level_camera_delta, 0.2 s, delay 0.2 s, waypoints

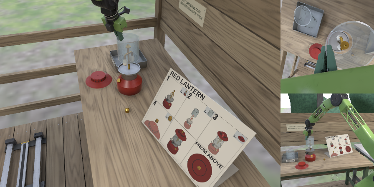R -96 521 992, 21 94 26, 79 -1 -61, 4. Camera 800, 0 66 75, 100 0 0

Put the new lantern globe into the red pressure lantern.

R500539499501500500496
